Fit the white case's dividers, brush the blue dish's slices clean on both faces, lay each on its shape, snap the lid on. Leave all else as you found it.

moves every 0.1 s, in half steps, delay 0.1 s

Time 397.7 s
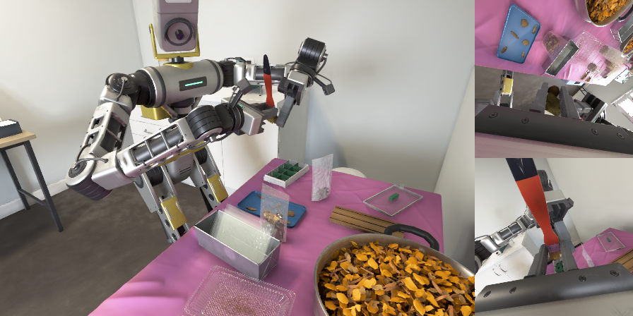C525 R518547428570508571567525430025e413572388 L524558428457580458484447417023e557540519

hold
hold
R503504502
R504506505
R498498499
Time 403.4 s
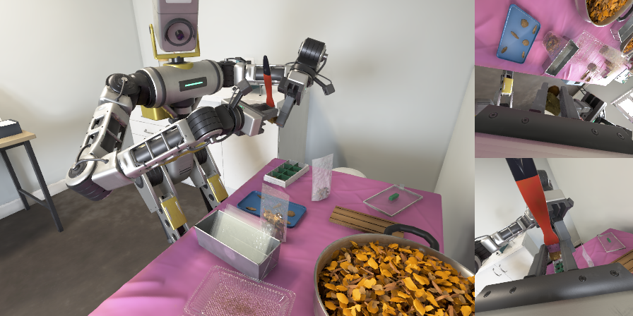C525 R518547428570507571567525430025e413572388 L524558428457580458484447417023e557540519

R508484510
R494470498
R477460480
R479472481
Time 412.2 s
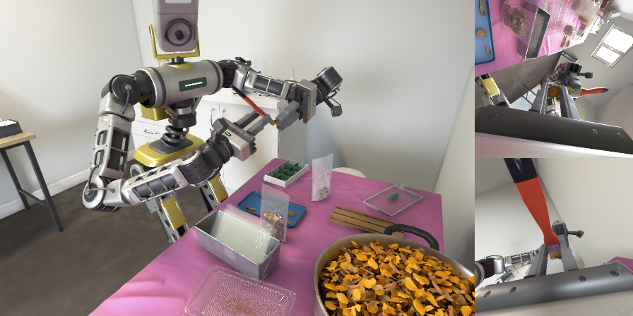C525 R515551420573464558567525431025e410596406 L524558428428542445485413453023e556560525

R515498514
R513500513
R507494504
R501486496
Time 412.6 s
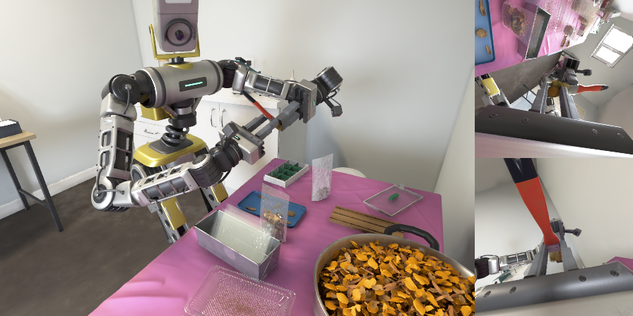C525 R519551422573464558567525430025e413596407 L524558428428542445485413453023e556560525

R499496497
R502508504e496500502
R500502500e497498498
R497490493e497494493
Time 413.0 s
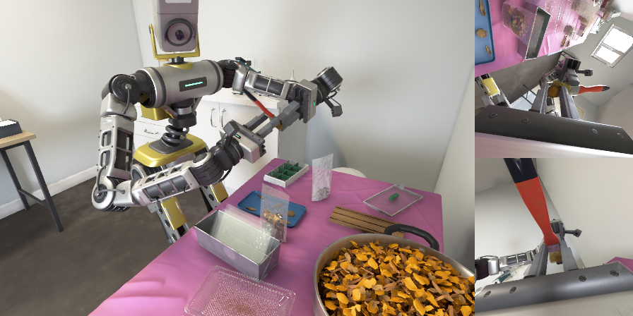C525 R519551422573464558567525430025e412595406 L524558428428542445485413453023e556560525

R498498499e499498497
R503510507
R502502501
R499490494
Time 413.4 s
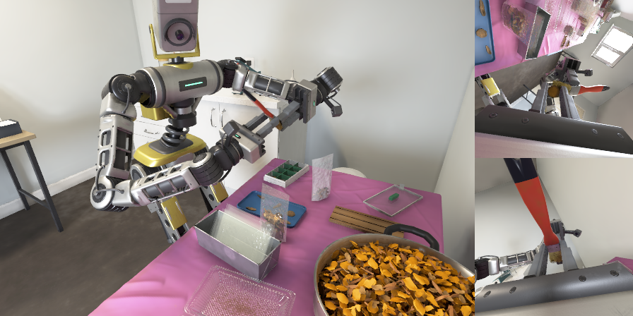C525 R519551422573464558567525430025e412595406 L524558428428542445485413453023e556560525

R498498499
R501510506
R501502503
R499490494
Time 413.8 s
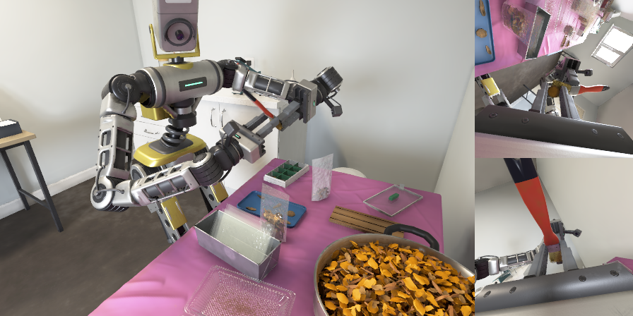C525 R519551422573464558567525430025e412596406 L524558428428542445485413453023e556560525

R499496497
R501510506
R501504503
R497490493
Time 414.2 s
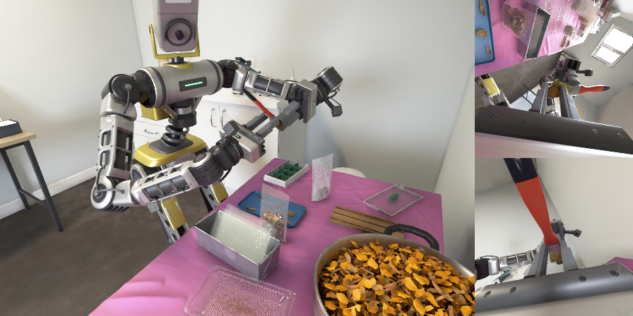C525 R519551422573464558567525430025e412596406 L524558428428542445485413453023e556560525

R492496490
R484506495
R467480502
R453450510e458480480
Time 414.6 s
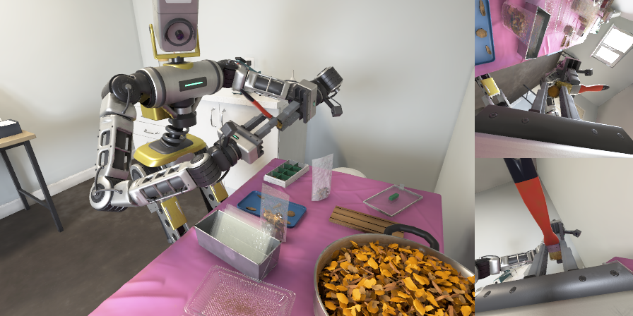C525 R516550421573464558567525430025e409595406 L524558428428542445485413453023e556560525

R466460509
R488486504
hold
hold
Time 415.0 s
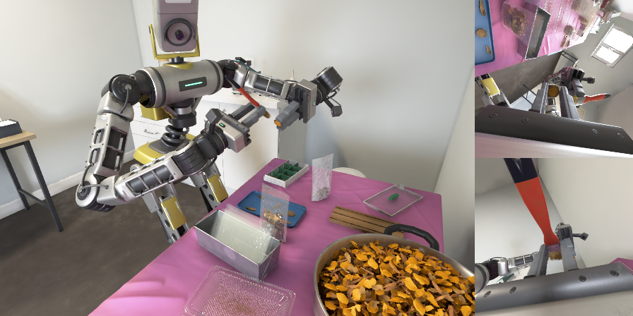C525 R510544422573464558567525430025e405593403 L524558428428542445485413453023e556560525

hold
hold
hold
hold
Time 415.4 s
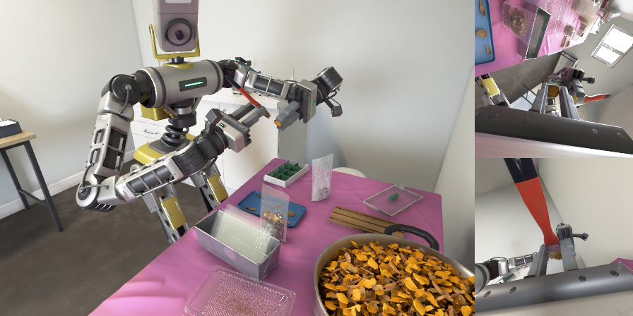C525 R510544422573464558567525430025e405593403 L524558428428542445485413453023e556560525

hold
hold
hold
hold
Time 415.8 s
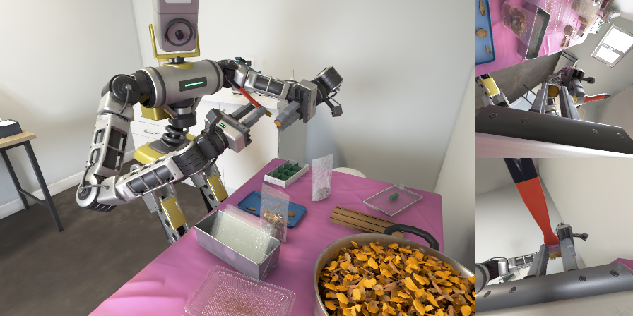C525 R510544422573464558567525430025e405593403 L524558428428542445485413453023e556560525

R497488493 L504512512504500493500
R494476487499500502500 L509528527509502487500
R490468479487494513500 L517550547515502477500e510482540
R486464470475490527500 L524568566521502468500
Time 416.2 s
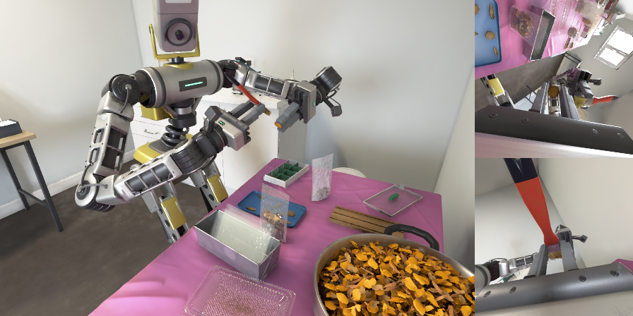C525 R509540420574466559567525430025e404588398 L525562432430550448478417449023e557558530

R481462464467488536500 L528578578524502463500
R478466461465488535500 L529582579525502462500
R481476466474492526500 L531584580527502463500
R488486478485494516500 L531584580527502463500
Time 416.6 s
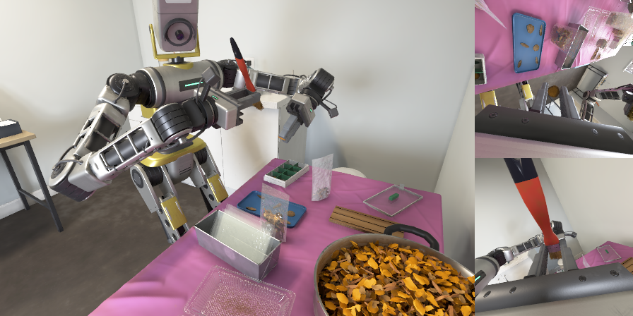C525 R505532412572500569567525430025e404567386 L531580449448575460457436436023e558555542

R494494491492496509500 L531584577528504461500
R499498497498500503500 L531584577528504461500
L530584575527502463500
L529586572527502463500
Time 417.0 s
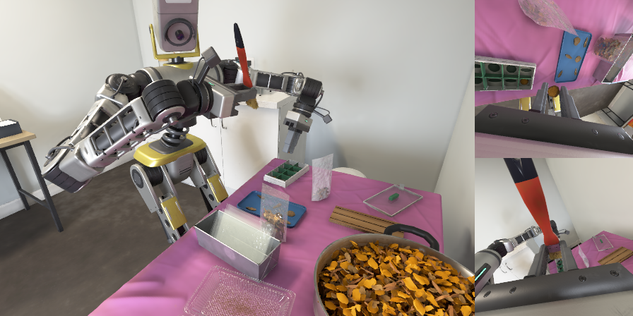C525 R504531410571507570567526430025e405565385 L538599466472594479441466427023e557555550

L527586565529504464500
L523582556526504467500
L514566533517502478500e499508497
L507544512508500488500e500508493
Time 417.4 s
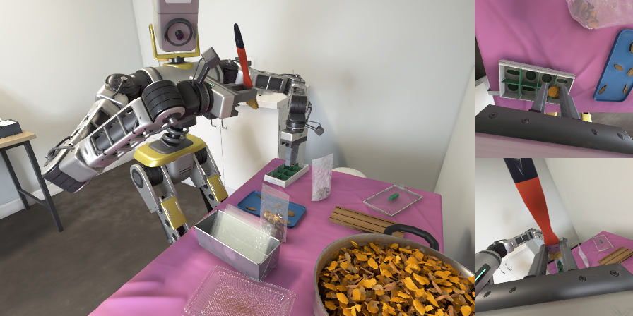C525 R504531410571507570567526430025e405565385 L543617480497600498434497425023e556557552

Re497494498 L502522501
hold
hold
hold
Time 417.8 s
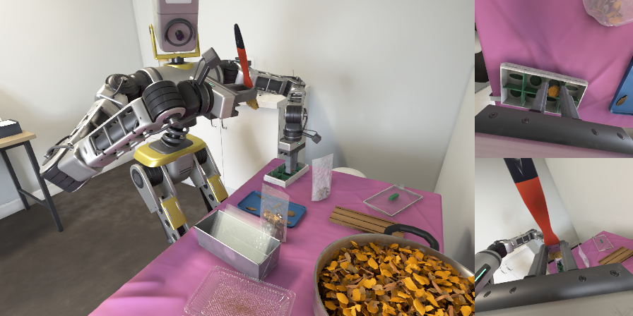C525 R504531410571507570567526430025e404564385 L544621480500600500434500425023e556558551

L500504500
L498508499
L498510499
L500510500
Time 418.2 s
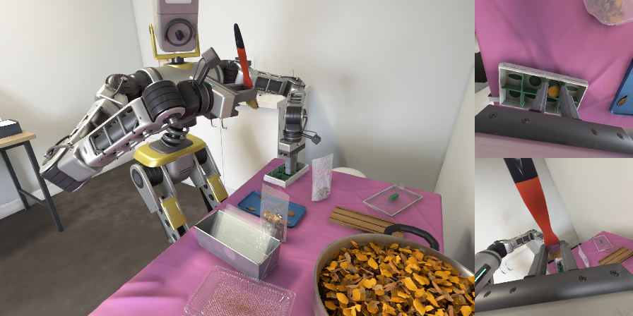C525 R504531410571507570567526430025e404564385 L544623480500600500434500425023e556559551

L500506500
hold
hold
hold
L500500500500500500509
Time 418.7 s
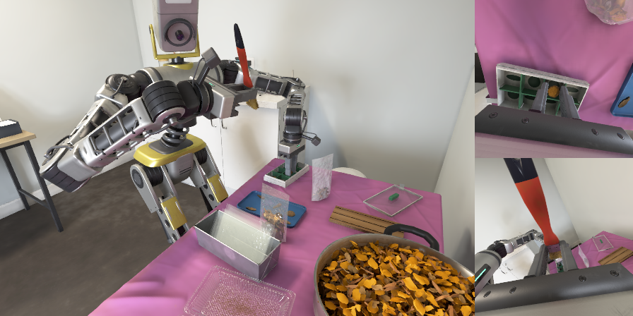C525 R504531410571507570567526430025e404564385 L544623480500600500434500425023e556559551

hold
hold
hold
hold
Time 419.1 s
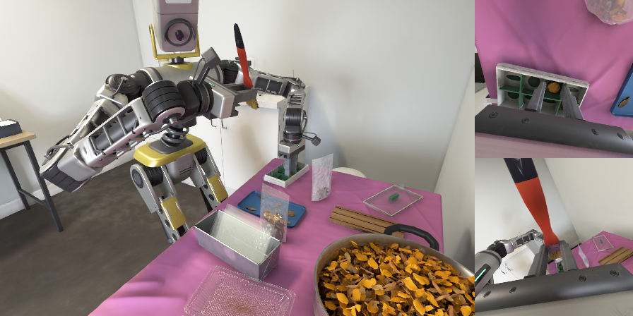C525 R504531410571507570567526430025e404564385 L544623480500600500434500425032e556559551

hold
hold
hold
hold
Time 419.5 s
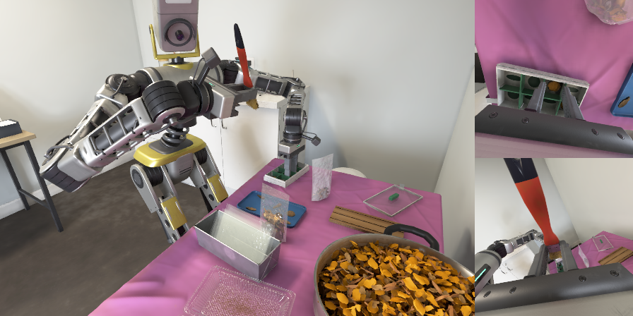C525 R504531410571507570567526430025e404564385 L544623480500600500434500425032e556559551

L500486500500496500494
L497472493500490500500
L489462469500476500500
L480458444500462500500
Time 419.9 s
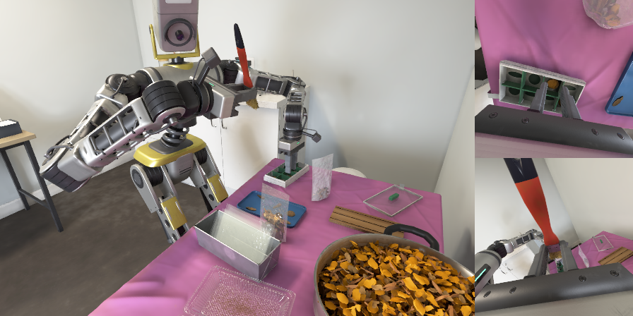C525 R504531410571507570567526430025e404564385 L543618477500600500442500419026e556558548

L470464425500454500500
L467476416500450500500
L467488411500450500500
L468494410500450500500e484506404
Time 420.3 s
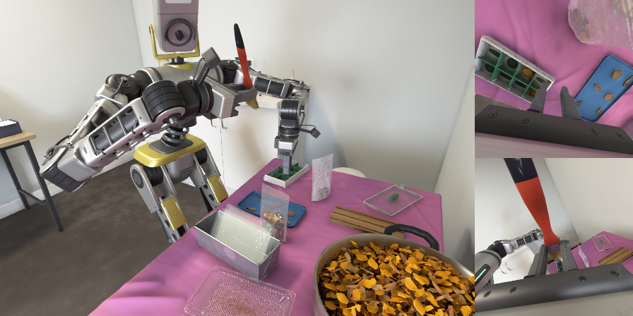C525 R504531410571507570567526430025e404564385 L536612459500600500475500403026e556561529

L465504410500450500500e478506406
L466514413500450500500
L471528421498452499500
L475538436498456499500
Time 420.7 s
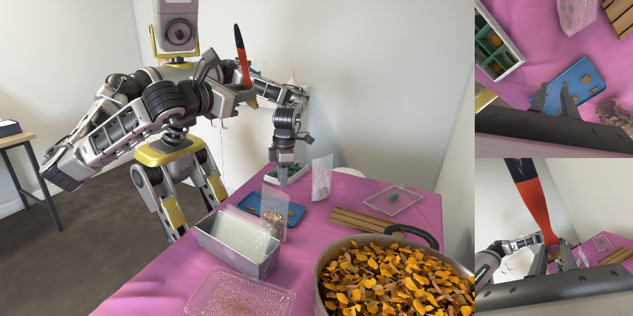C525 R504531410571507570567526430025e404564385 L529615440500600500512500401026e549564509

L485540461500470500500
L495532485498486499500
L499518497498494499500
hold
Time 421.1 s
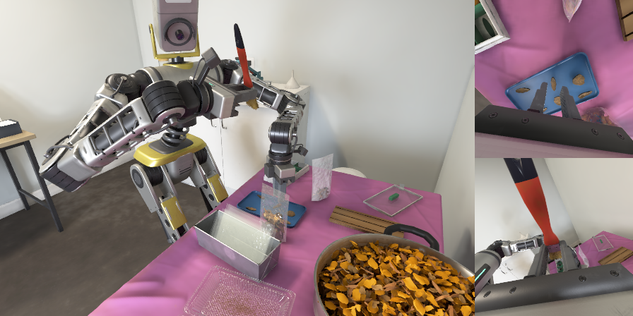C525 R504531410571507570567526430025e404564385 L527622435500600500527500404026e546567505

L500500500
hold
L502502501500498500497
L499508502500488500497
L497514501499478502500
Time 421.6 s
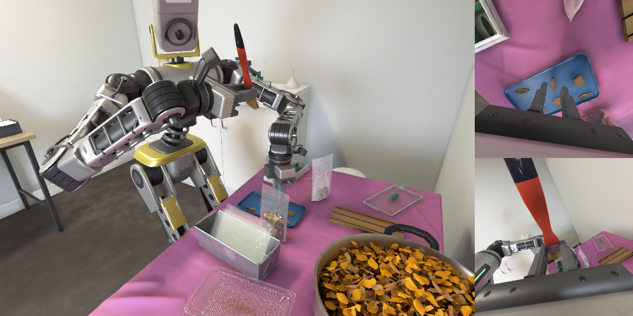C525 R504531410571507570567526430025e404564385 L527622435500600500529500404023e546568505

L497520501499478502500
L499526502500484500500
L500528500
L500524500500498500500
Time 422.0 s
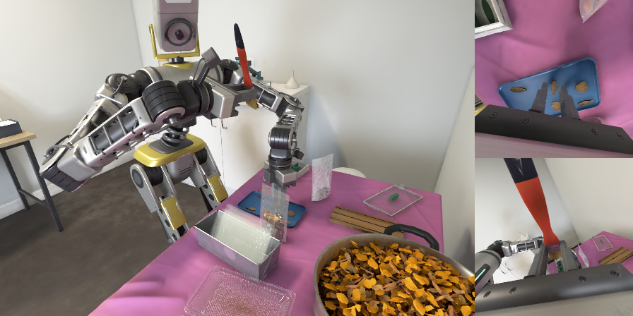C525 R504531410571507570567526430025e404564385 L526627435500600500542500409023e544571505

L500514500
hold
hold
L500504500
R500500500 L500502500
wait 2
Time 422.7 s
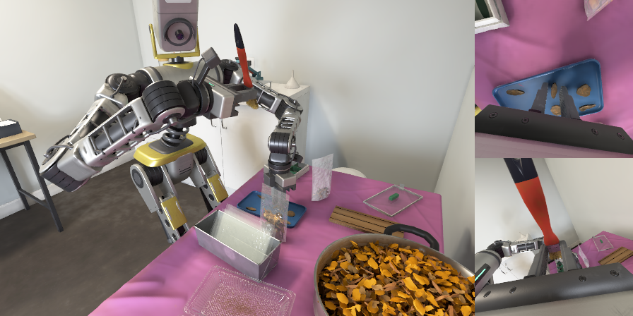C525 R504531410571507570567526430025e404564385 L526629435500600500543500410023e544571505

L500502500500500500486
hold
hold
hold
L502502501500500500497
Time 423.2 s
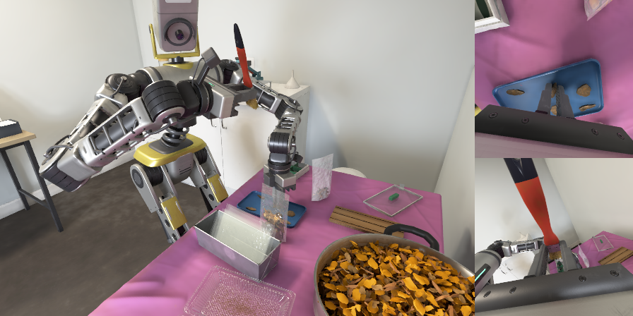C525 R504531410571507570567526430025e404564385 L526629435500600500543500410010e544571505

hold
hold
hold
L502486501
L500470500e510482499
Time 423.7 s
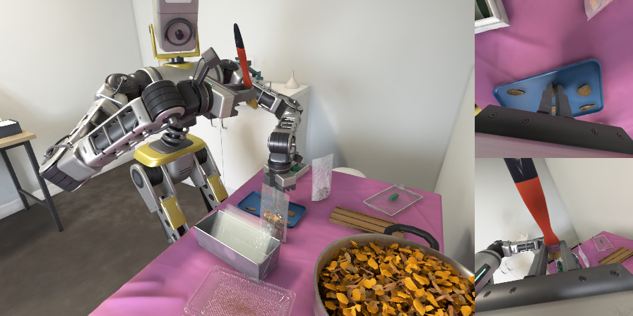C525 R504531410571507570567526430025e404564385 L526629436500600500543500410008e544571505

L499450497499506504500
L498438499499516509500
L498420496493532517500
R502500501 L496406492489544524500
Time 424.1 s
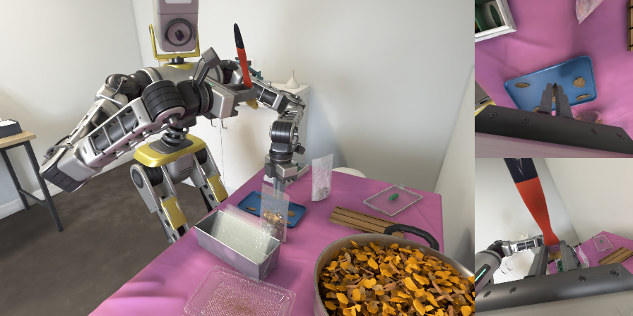C525 R504531410571507570567526430025e404564385 L526617435495600499535501406008e547565506

R506502509 L497400491482550527500
R512506518 L495398489478552526500
R526512534 L496398488474552526500
R537518546 L496398488469550525500e511470505
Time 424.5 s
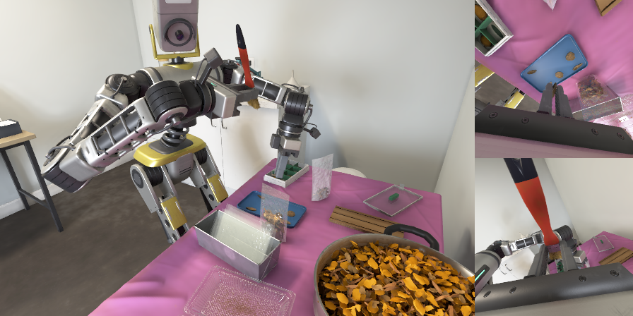C525 R506532413571507570567526430025e406565385 L525594433474596491498490401008e550559507

R539524550 L496396488464550522500
R535528549 L497396486461548520500
R525524535 L497402486457546518500
R514516519 L497410486457542515500
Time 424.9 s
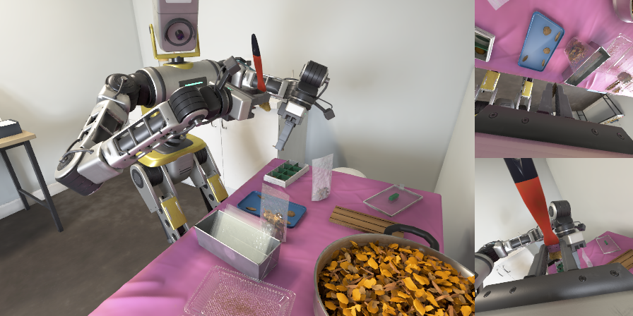C525 R514538424571507570567526430025e412568386 L524571430453585479466460415008e552554508

R506510509 L497432491466530511500
R501504503 L497458493478518507500
L499482497491508503500
hold
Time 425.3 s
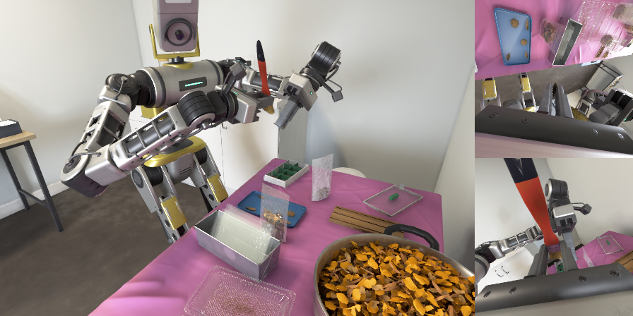C525 R515539426571507570567526430025e412569386 L524558428442576471455440434008e552552507

L500500500500500500500
hold
R503502502
R515514517
R526526529
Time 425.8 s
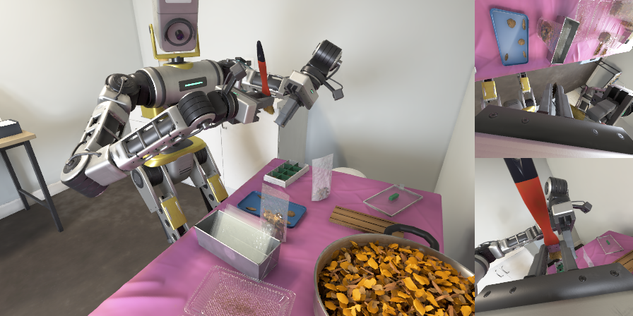C525 R517540427571507570567526430025e414570387 L524558428441576471454440434008e552552507

R521530523
R507528507e499510504
R495524497e489506502
R490520493e483506503
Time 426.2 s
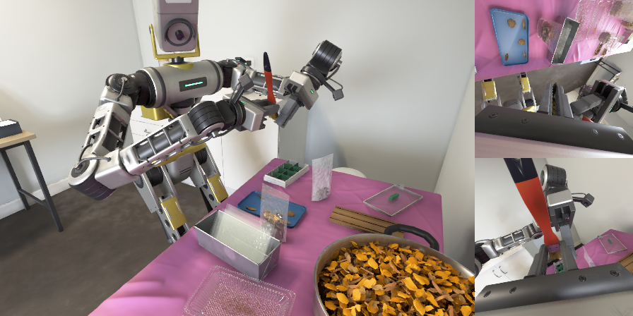C525 R519547430571507570567526430025e414572388 L524558428441576471455440434008e552553507

R492518497
R496514502
R495502497
R494490491
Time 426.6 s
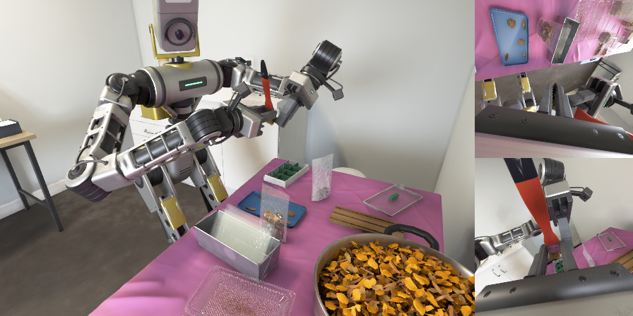C525 R517549429571507570567526430025e412574389 L524558428441576471455440434008e552552507

R499496497
R504508508
R502502501
R496492492
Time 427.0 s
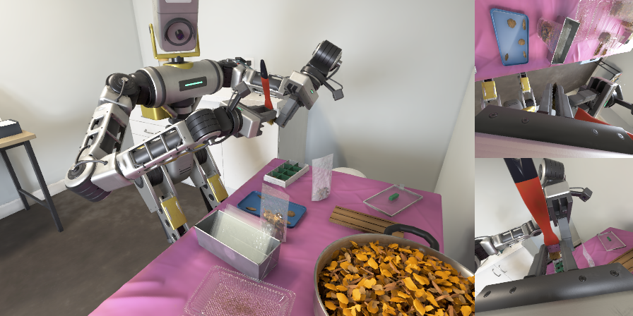C525 R517549429571507570567526430025e412574389 L524558428441576471455440434008e552552507

R499498497
R504508508
R501502503
R496492492
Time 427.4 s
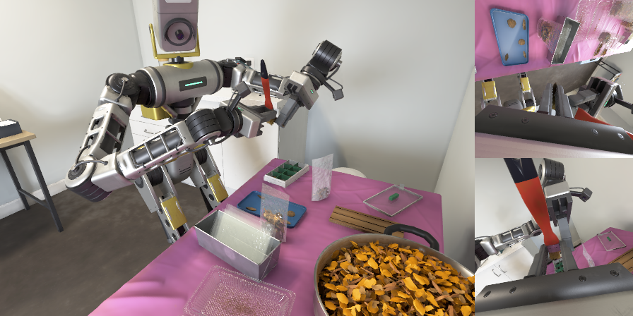C525 R517549429571507570567526430025e412574389 L524558428441576471455440434008e552552507

R499498497
R504508508
R501502503
R496492492
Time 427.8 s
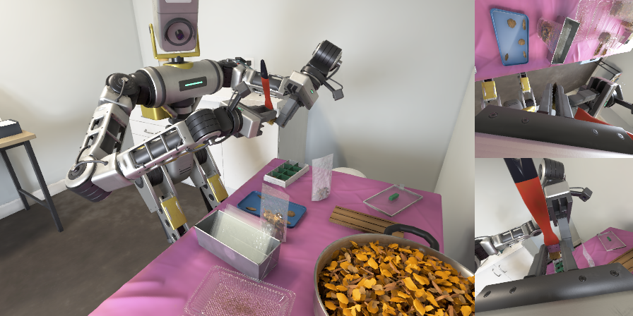C525 R517549429571507570567526430025e412574389 L524558428441576471455440434008e552552507

R499498497
R504508508
R501502503
R496492492
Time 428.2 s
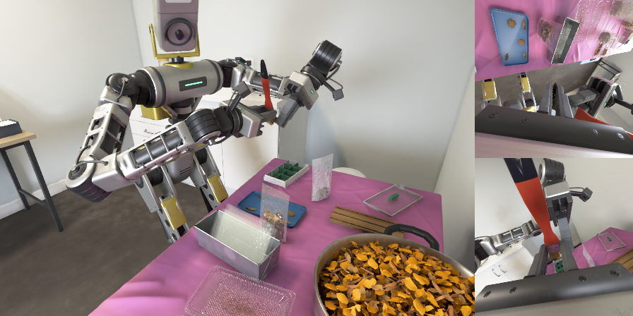C525 R517549429571507570567526430025e412574389 L524558428441576471455440434008e552552507

R499498497
R504508508
R501502503
R496492492
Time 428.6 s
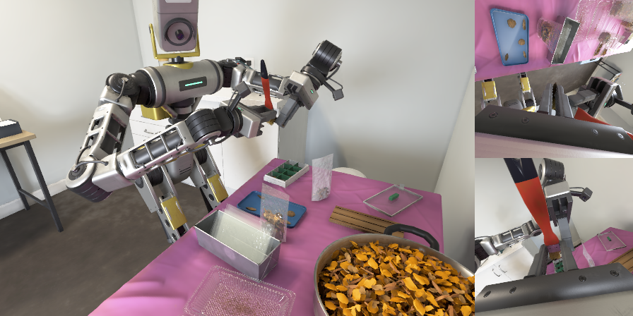C525 R518549429571507570567526430025e412574389 L524558428441576471455440434008e552552507

R498498496
R504508508
R502502504
R496492492
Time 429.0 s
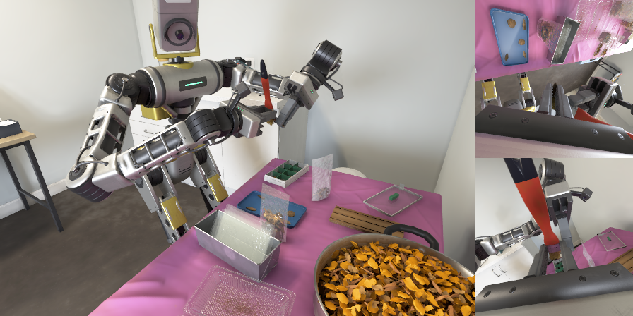C525 R518549429571507570567526430025e413574389 L524558428441576471455440434008e552552507

R498498496e498492496
R504508508e501498498
R502502501
R496492492
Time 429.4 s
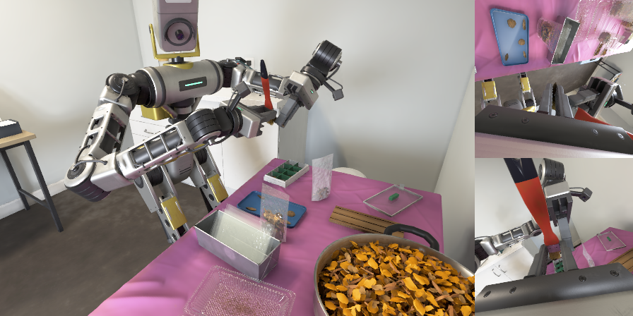C525 R518549429571507570567526430025e412573388 L524558428441576471455440434008e552553507

R498498499
R504508508
R501502503
R496492492
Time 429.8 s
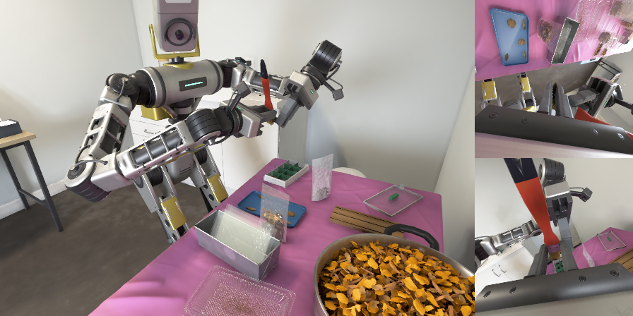C525 R517549429571507570567526430025e412573388 L524558428441576471455440434008e552552507

R499498497
R504508508
R501502503
R496492492
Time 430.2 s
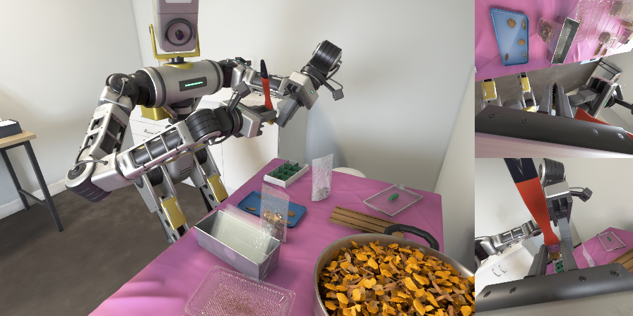C525 R517549429571507570567526430025e412574389 L524558428441576471455440434008e552552507

R499498497
R504508508
R501502503
R496492492
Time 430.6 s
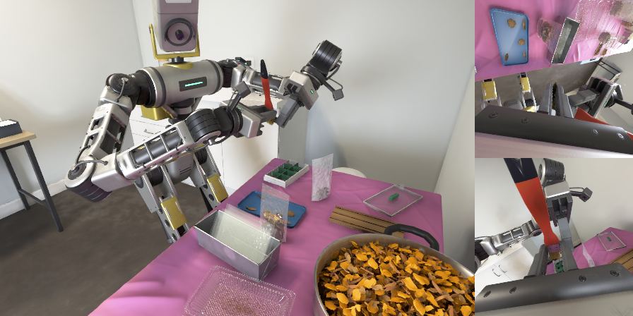C525 R517549429571507570567526430025e412574389 L524558428441576471455440434008e552552507

R499498497
R504508508
R501502503
R496492492
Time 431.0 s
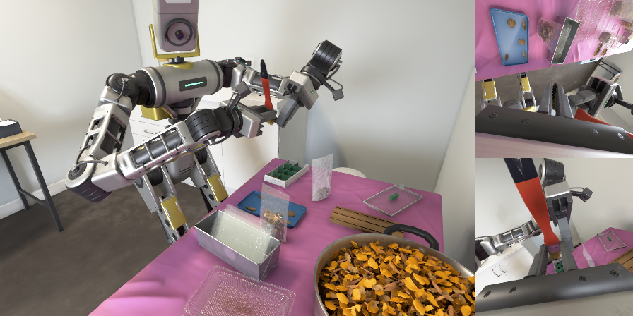C525 R517549429571507570567526430025e412574389 L524558428441576471455440434008e552552507

R499498497
R504508508
R501502503
R496492492
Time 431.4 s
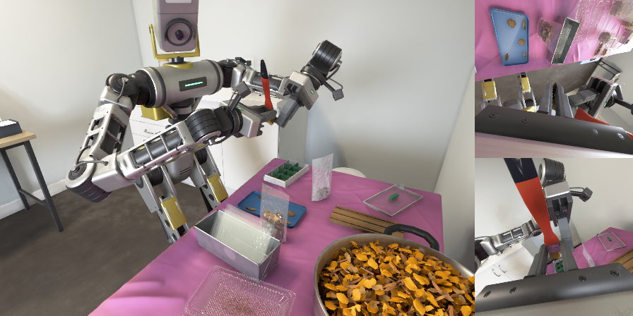C525 R517549429571507570567526430025e412574389 L524558428441576471455440434008e552552507

R498498496
R504508508
R502502504
R496492492
